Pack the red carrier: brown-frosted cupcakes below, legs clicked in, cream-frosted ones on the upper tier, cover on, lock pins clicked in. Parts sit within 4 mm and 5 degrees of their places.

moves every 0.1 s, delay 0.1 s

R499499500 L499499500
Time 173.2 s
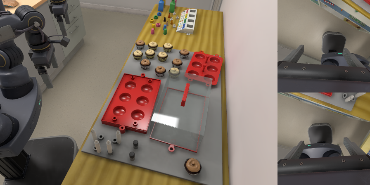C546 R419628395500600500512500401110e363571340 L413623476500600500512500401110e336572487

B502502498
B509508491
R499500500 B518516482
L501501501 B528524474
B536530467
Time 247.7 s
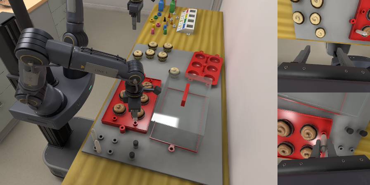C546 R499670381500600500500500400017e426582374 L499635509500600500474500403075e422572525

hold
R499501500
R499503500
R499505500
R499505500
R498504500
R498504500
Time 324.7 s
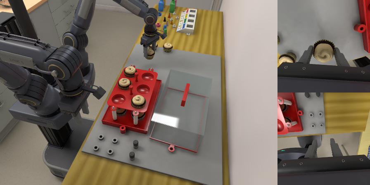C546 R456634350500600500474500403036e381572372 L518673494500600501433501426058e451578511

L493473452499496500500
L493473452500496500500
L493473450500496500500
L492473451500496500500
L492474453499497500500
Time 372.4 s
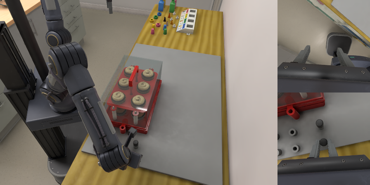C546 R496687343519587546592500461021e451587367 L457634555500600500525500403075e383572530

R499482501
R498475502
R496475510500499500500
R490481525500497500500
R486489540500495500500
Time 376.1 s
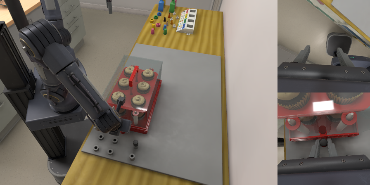C546 R485684376514586548596500473021e433575375 L457634555500600500525500403075e383572530

R500514503
R500500500500500500500
hold
hold
R500500500
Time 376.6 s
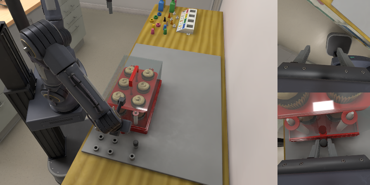C546 R485684376513586548596500473020e433576375 L457634555500600500525500403075e383572530

L499500500
hold
R500500500500500500518
hold
hold
hold
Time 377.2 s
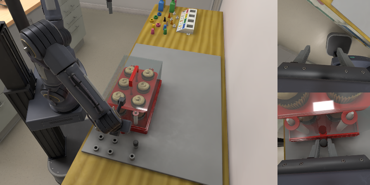C546 R485684376513586548596500473027e433576375 L457634555500600500525500403075e383572530

hold
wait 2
R499496500
R499490500
R499479499
R499467499
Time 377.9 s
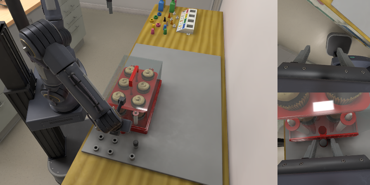C546 R485683376513586548596500473038e432575376 L457634555500600500525500403075e383572530

R501458496
R503452492
R505452487
R507453482
R509458478
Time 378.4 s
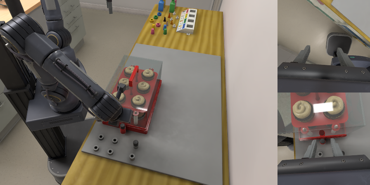C546 R487661372514587548596500473038e419572377 L457634555500600500525500403075e383572530

R510460474
R510466475
R509470479
R506479485
R503486490
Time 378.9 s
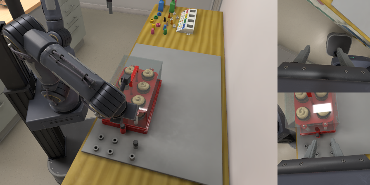C546 R492642360513587548596500473038e423573377 L457634555500600500525500403075e383572530

R501494495
hold
hold
hold
R499499500 B502506500
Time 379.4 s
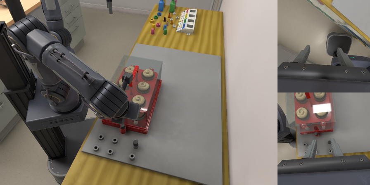C546 R493638357513586548596500473038e425573377 L457634555500600500525500403075e383572530

B508517500
B513529501
B515532501
B511525501
hold
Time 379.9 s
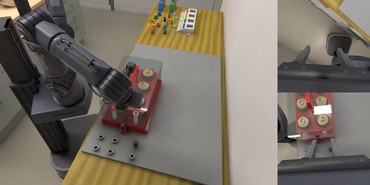C546 R495638371513587548596500473038e426573388 L459635568500600500525500403075e384572541

hold
hold
hold
hold
hold
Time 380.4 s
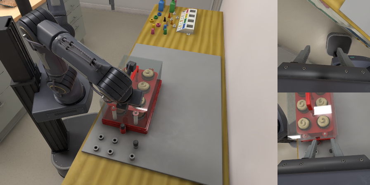C546 R495638371513586549596500473038e427573390 L459634568500600500525500403075e385572544

hold
hold
R500501498499502500500
R501503496497504501500
R503506493494508502500
R505508491492512503500
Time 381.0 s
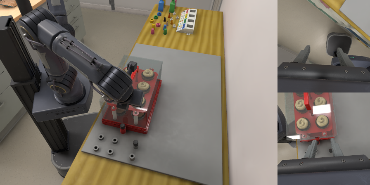C546 R496639370514587546596500471038e427573390 L459634569500600500525500403075e385572544

R506510488490514504500
R506511487489515505500
R505511488490515505500
R504510489490515506500
R504510489490516507500
